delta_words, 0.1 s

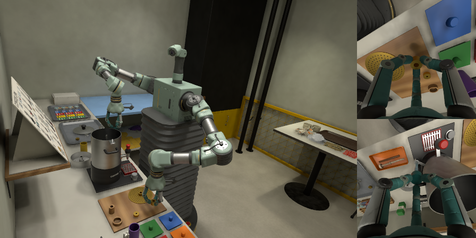R -309 533 1186, 0 100 1, -20 1 -98, 22, tips 0 -19 146, 17 10 147, -16 9 147. L -29 752 846, 0 100 0, 64 0 -76, 19, tips 0 16 146, 15 -9 146, -16 -10 146. Base. Camera 1573, 4 35 94, 99 -12 0

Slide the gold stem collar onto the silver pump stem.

R left 1 down 5 tipaway 0 open 1t500499500i500500500m499499501 L right 0 close 15t499490495i486506493m517510490 B500500500
